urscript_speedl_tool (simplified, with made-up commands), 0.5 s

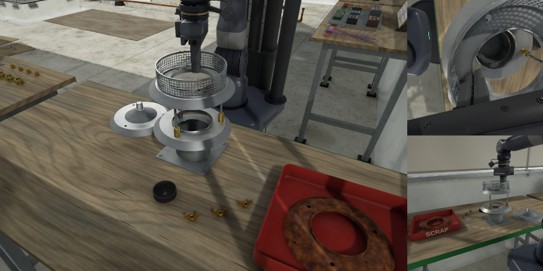R -20 271 659, 0 100 1, -16 1 -99, 2. Base. Camera 507, 0 60 80, 100 0 0

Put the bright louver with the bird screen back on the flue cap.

speedl(in_tool([-0.001, -0.001, 0.034, -0.06, 0.01, 0.00]), a=5)
rq_move(254)
set_base([0.000, 0.000, 0.000])
